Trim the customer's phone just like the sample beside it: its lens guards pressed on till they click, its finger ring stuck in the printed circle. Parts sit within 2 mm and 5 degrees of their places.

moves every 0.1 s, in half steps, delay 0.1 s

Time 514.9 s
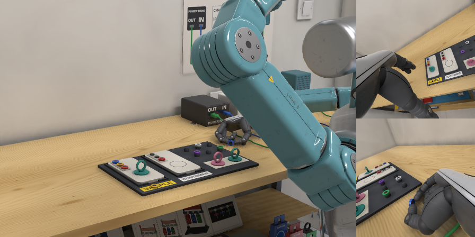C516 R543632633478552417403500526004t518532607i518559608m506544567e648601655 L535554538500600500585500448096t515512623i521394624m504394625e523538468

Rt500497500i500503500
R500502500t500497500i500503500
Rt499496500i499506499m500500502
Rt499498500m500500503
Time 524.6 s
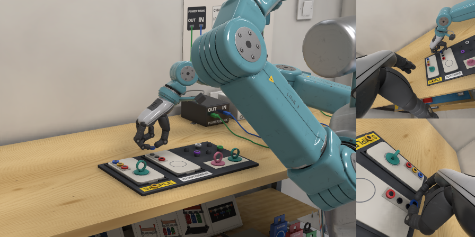C516 R488625600500600500413500450005t517532607i518560608m506545563e577585628 L535554538500600500585500448096t515512623i521394624m504394625e523538468

R500516500
R500512500
R503512500
R503514500
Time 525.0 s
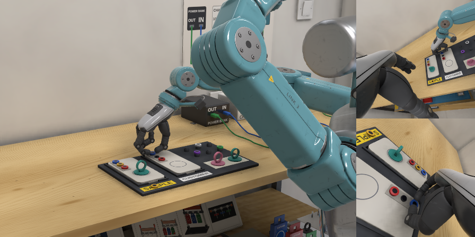C516 R488629600500600500413500450005t517532607i518560608m506545563e577587628 L535554538500600500585500448096t515512623i521394624m504394625e523538468

R503518500
R503522500
R503522500
hold
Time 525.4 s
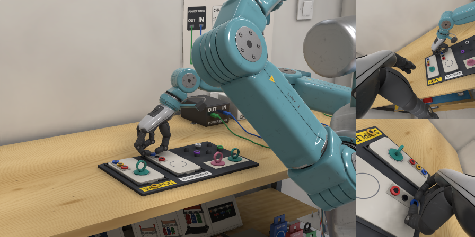C516 R488629600499600500413499451005t517532606i518560607m506545563e578587629 L535554537500600500585500448096t515512623i521394624m504394625e523538468

hold
R502514499t501504499i501495499
R502510499t500501500i500498500
R500506500t500499500i500501500
R500500500t500498500
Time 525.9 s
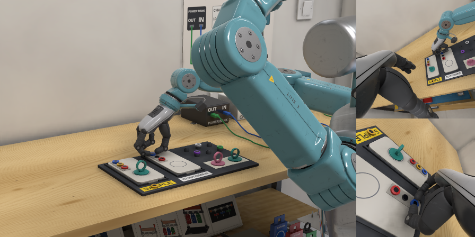C516 R488630600499600500413499451005t517533606i518561607m506545563e578587629 L535554538500600500585500448096t515512623i521394624m504394625e523538468

R500498500t500497500i500502500
R498492501t500497500i500503500
R500482500t500497500i500504500m500500501
R499470496i499503500m500499505
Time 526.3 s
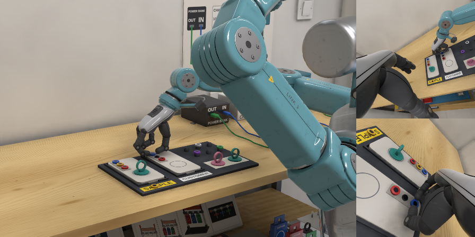C516 R488629600500600500413500450009t517530606i518563607m506545563e577587628 L535554538500600500585500448096t515512623i521394624m504394625e523538468

R501458476m500498507e497470490
R502452452m500498508
R504466424i500501500m500500506
R506488407
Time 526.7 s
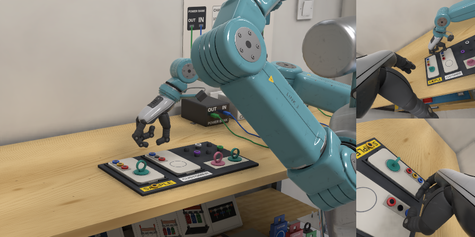C516 R488621595500600500413500450011t517528606i517566607m506543570e577581626 L535554538500600500585500448096t515512623i521394624m504394625e523538468

R507500398m500501502
R506500397e479480463
R506500397m500500501e480478457
R507500398
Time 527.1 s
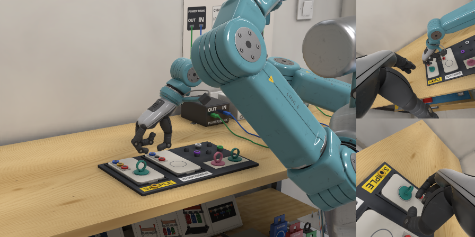C516 R489620574500600500413500451012t517528606i517567607m506544574e573578620 L535554538500600500585500448096t515512623i521394624m504394625e523538468

R508510406
R505520418
R502528449e484522477
R501528479e491528495
